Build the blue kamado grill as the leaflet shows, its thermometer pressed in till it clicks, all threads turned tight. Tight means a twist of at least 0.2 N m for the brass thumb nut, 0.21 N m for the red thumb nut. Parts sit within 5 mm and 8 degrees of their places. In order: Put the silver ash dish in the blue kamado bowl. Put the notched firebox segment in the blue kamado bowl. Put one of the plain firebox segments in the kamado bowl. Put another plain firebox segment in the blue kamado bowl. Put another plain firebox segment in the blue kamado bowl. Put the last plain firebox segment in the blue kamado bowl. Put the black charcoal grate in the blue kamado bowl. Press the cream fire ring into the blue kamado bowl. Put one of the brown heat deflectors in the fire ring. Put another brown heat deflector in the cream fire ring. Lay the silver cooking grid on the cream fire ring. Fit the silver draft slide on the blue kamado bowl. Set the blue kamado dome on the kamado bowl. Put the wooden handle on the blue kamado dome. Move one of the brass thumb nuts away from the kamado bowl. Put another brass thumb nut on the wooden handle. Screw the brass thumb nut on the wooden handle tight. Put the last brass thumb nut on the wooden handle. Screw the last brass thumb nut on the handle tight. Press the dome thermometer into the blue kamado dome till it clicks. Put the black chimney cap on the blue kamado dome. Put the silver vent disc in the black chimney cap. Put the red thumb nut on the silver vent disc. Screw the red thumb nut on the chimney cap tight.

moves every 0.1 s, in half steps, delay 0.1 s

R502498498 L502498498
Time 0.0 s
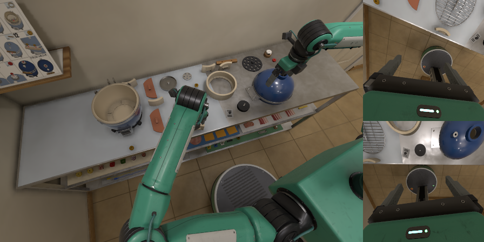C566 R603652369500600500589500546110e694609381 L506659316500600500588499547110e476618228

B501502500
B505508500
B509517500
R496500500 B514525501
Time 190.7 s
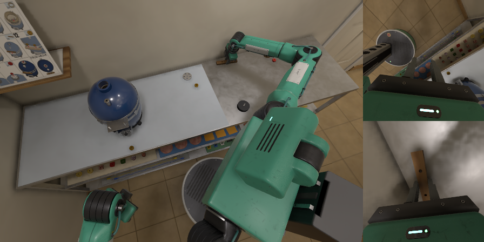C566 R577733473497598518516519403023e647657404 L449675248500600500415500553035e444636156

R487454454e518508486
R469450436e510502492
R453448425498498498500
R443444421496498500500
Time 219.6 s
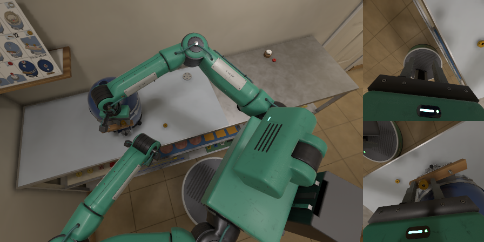C566 R429683332500600499401500488037e510620379 L464709297500600500545500589046e420642216

R504496500500390502500
R502498500500390502500
R504500500500390500500
R502498502502392500500
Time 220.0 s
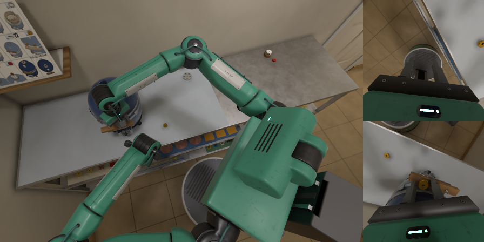C566 R429683332500600499441499420037e509624381 L464709297500600500545500589046e420642216

R502498502500392502500
R502498500500390502500
R504498500500390502500e496512500
R504500500500390500500
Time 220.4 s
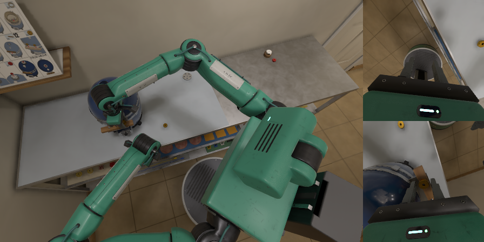C566 R429683332500600499517499402037e508629382 L464709297500600500545500589046e420642216

R504498500500390500500
R502498500500390502500
R502498500500392502500
R504498500500392502500
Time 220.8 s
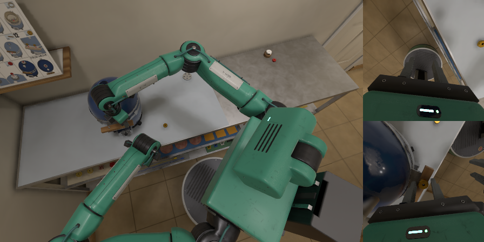C566 R429683332500600499584500445037e508631383 L464709297500600500545500589046e420642216

R504500500500390500500
R502498500502390500500
R502498500502390502500
R504498500500392502500
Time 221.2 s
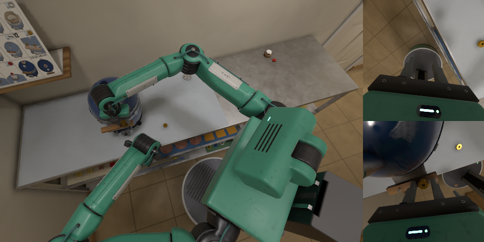C566 R429683332500600500597500523037e507634383 L464709297500600500545500589046e420642216

R504498502500392500500
R502498500500398500500e498506498
R502498500500434500500
hold
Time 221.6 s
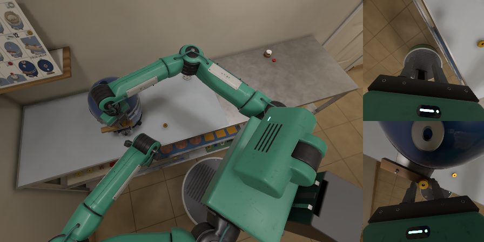C566 R429683332500600499556501583037e507636383 L464709297500600500545500589046e420642216

hold
hold
R504498500500546500463
R504498500500590500500
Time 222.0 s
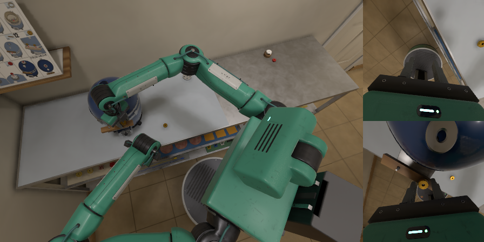C566 R429683332500600499555500583037e507636383 L464709297500600500545500589046e420642216

R502498500500608500500
R502498500500610500500
R502498500500610500500
R502498500500610500500
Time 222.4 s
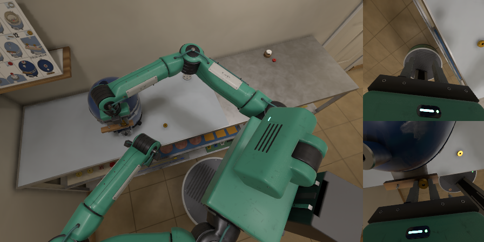C566 R429683332500600500598500519024e507634383 L464709297500600500545500589046e420642216

R504498500498610500500
R504498500498610500500e500484496
R504498500500610498500
R504498500500610498500
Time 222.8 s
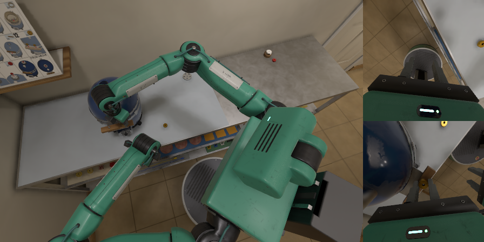C566 R429683332500600499581500442024e508632383 L464709297500600500545500589046e420642216

R504498500500610500500
R504498500500604500500
R504498500498580500500
R504498500498552500500
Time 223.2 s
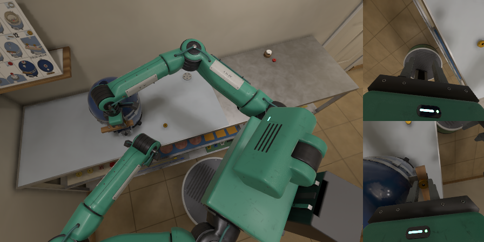C566 R429683332500600500517500402024e508628382 L464709297500600500545500589046e420642216

R504498500500540500500
R502498500500536500500
R502498500500536500500
R502498500500540500500
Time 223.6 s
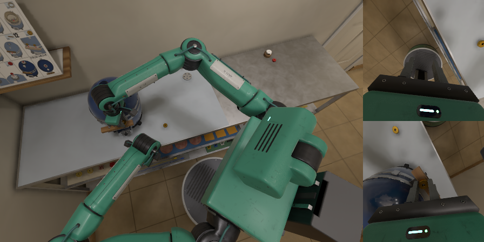C566 R429683332500600500487499401023e509627382 L464709297500600500545500589046e420642216

R502498500500566500500
R504498500500594498500
R504498500498606498500
R504498500498604500500
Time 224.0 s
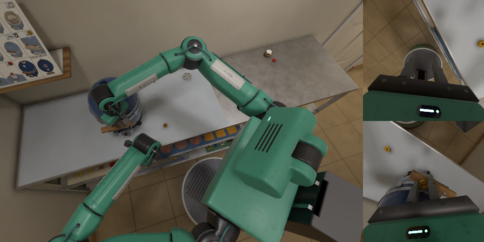C566 R429683332500600500445500416023e509625381 L464709297500600500545500589046e420642216

R502498500500580500500e498484490
R502498500500554500500
R502498498500540500500
R502498500500536500500
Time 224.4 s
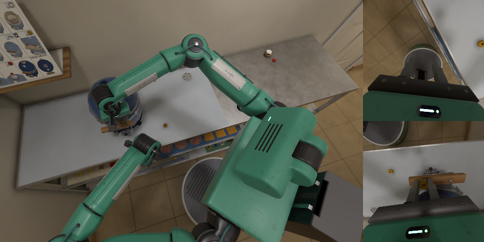C566 R429683332500600499407499462023e509622380 L464709297500600500545500589046e420642216

R504498500500536500500
R504498500500540500500
R502498498500566500500
R502498498498594500500
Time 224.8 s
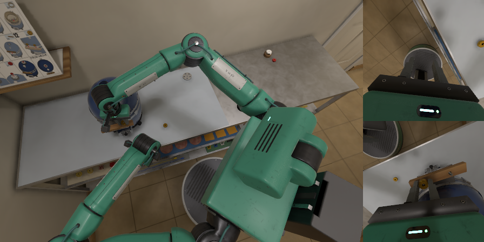C566 R429683332500600500401500490023e510620380 L464709297500600500545500589046e420642216

R502498498498606500500
R504498498498602498500
R504498498500564498500
R504498498500524500500
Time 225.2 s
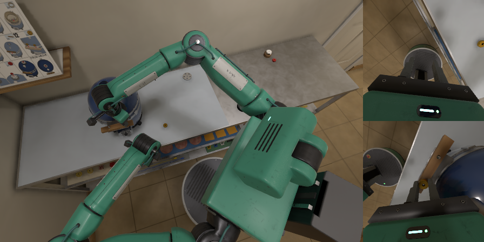C566 R429683332500600500422500563023e510616378 L464709297500600500545500589046e420642216

hold
hold
R502498498500454500514
R502498498500408500500
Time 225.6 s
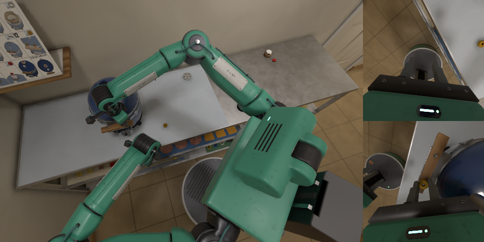C566 R429683332500600500423500564023e510615378 L464709297500600500545500589046e420642216

R502498500500390500500
R502498502500390500500
R502498502500392500500
R502498502500392502500
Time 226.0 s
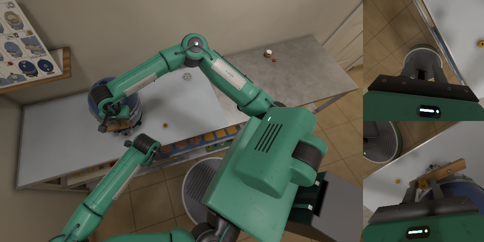C566 R429683332500600500401500490037e509620379 L464709297500600500545500589046e420642216

R502498500500392502500e496518504
R504500500500390500500
R502498500500390500500
R502498502500392502500
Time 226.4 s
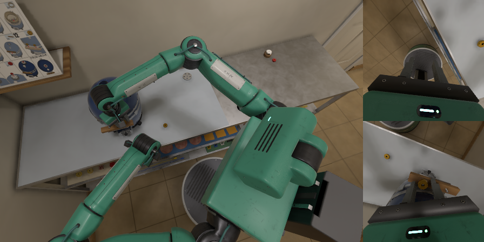C566 R429683332500600499439500421037e509624381 L464709297500600500545500589046e420642216

R502498502500392502500
R504498500500390502500
R504498500500390502500
R502500500500392502500
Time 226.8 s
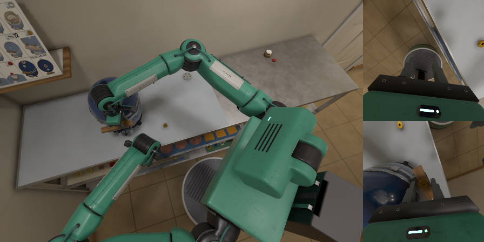C566 R429683332500600499505499400037e508628382 L464709297500600500545500589046e420642216

R502498500500392500500
R502498500502392500500
R504498500500390502500e494510498
R504498500500390502500
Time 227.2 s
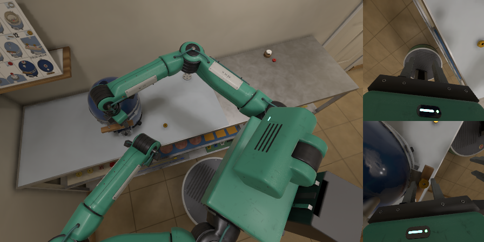C566 R429683332500600500575500434037e507632382 L464709297500600500545500589046e420642216

R504498502500392502500
R502498500500392500500
R502498500500392500500
R504498500500390502500
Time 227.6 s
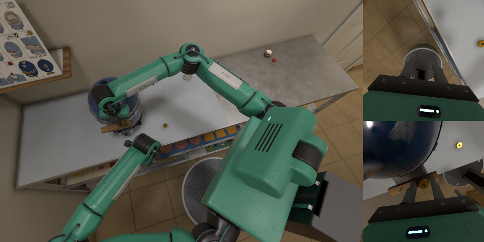C566 R429683332500600499598500519037e507634383 L464709297500600500545500589046e420642216

R504498500500390502500
R502498500502398500500
R502498500502436500500
hold
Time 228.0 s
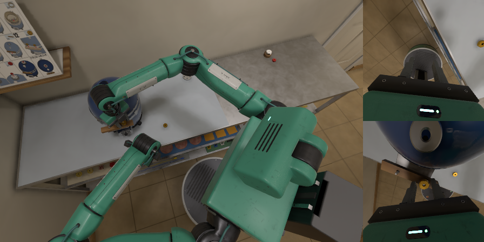C566 R429683332500600500558500581037e507636383 L464709297500600500545500589046e420642216

hold
R504498500500500500500
hold
R502498500500508500463
R502498500500544500500
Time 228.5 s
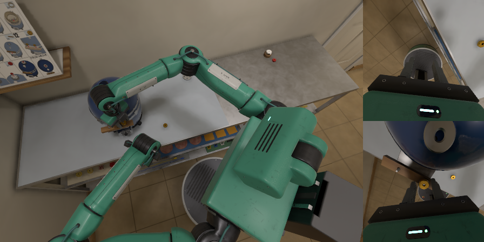C566 R429683332500600500556500583037e507637383 L464709297500600500545500589046e420642216

R502498500498584500500
R504498500498602500500e500488498
R502498500500606500500
R502498498500608500500
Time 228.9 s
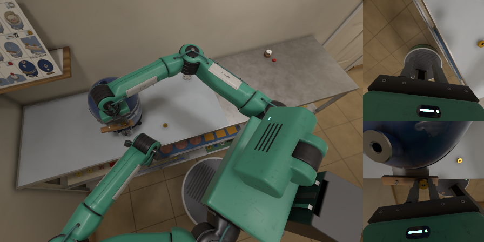C566 R429683332500600499593500537023e507635383 L464709297500600500545500589046e420642216

R502498498500608500500
R502498498500606500500
R502498498498606500500
R502498498498606500500
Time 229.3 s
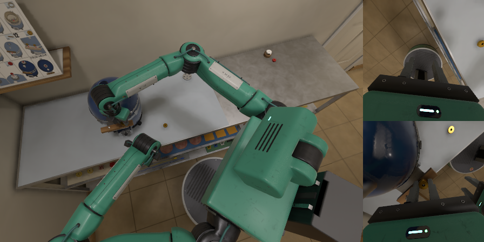C566 R429683332500600500592500460023e507633383 L464709297500600500545500589046e420642216

R500498498500606500500
R500498498498606500500
R500498500498602500500
R502498500498578500500e498488494
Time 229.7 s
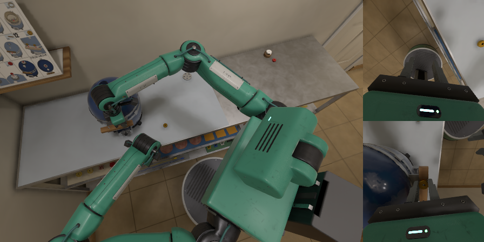C566 R429683332500600500536500407023e508630382 L464709297500600500545500589046e420642216

R502498500498552500500
R500498500500538500500
R500498500498536500500
R502498500498536500500
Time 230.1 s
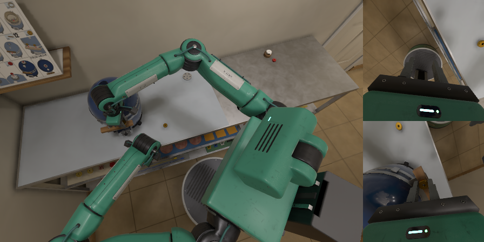C566 R429683332500600500498500400023e508628382 L464709297500600500545500589046e420642216

R502498500500540500500
R502498502500564500500
R502498502498590500500
R502498502498604500500
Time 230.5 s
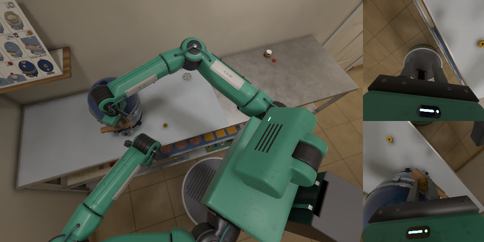C566 R429683332500600500458500409023e508627381 L464709297500600500545500589046e420642216

R502498502498606500500
R502498502498606500500
R502498502500606500500
R502498502500608498500e500480488
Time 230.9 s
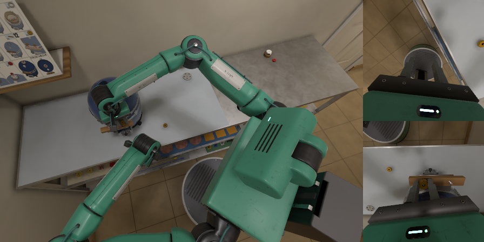C566 R429683331500600500406499465023e509623381 L464709297500600500545500589046e420642216

R502498502500602498500
R504498502500578500500
R504498502500552500500
R504498502500538500500
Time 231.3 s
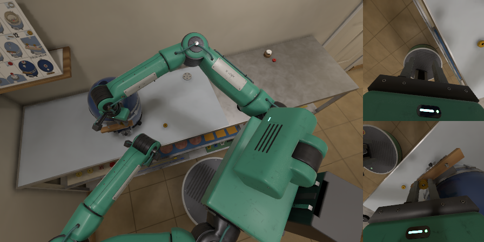C566 R429683332500600500404500529023e510619379 L464709297500600500545500589046e420642216

R504498502500534500500
R504498502500534500500
R504498502500532500500
R504498502500520500500
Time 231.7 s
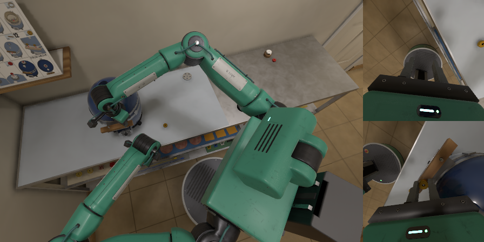C566 R429683332499600500415500553023e510617378 L464709297500600500545500589046e420642216

hold
hold
R504498502500456500514
R504498502500410500500
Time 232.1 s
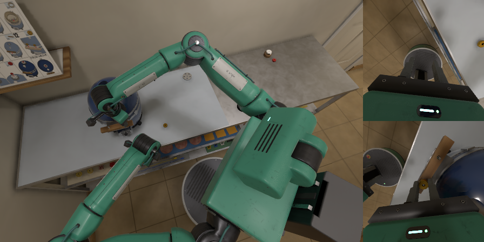C566 R429683332499600500417500555023e510617378 L464709297500600500545500589046e420642216

R504498504500390500500
R504498502500390500500
R504500500500392500500
R504500500500390502500
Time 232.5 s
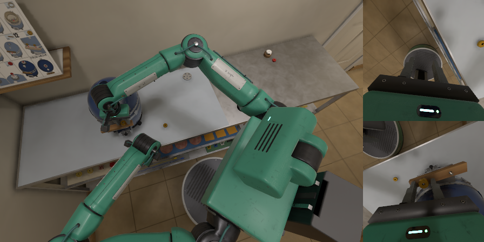C566 R429683332500600499402500479037e509622380 L464709297500600500545500589046e420642216

R504498502500390502500
R504498502500390502500
R502498500500392502500e496516502
R502500500502392502500
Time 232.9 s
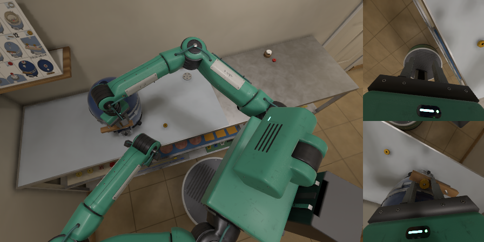C566 R429683332500600499448499415037e509626382 L464709297500600500545500589046e420642216

R502498500502390502500
R504498500500390500500
R504498502500390500500
R504498500500390500500
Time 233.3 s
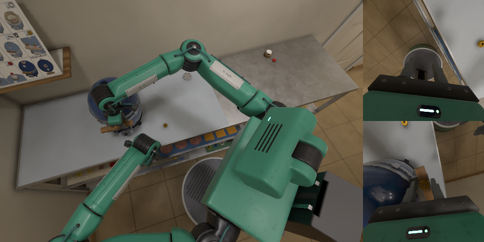C566 R429683332500600499516499401037e508629382 L464709297500600500545500589046e420642216

R502498500500392502500
R502498500500392502500
R504498500500390502500
R502498500500390502500
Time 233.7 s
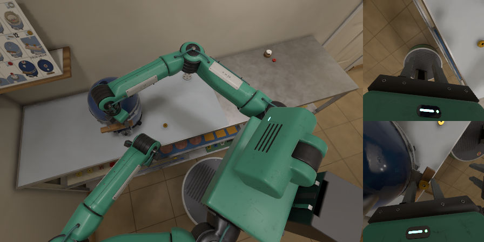C566 R429684332500600499588500452037e508633383 L464709297500600500545500589046e420642216

R502498500500390500500e496506496
R504500500502390500500
R504498500502392502500
R504498500500392502500
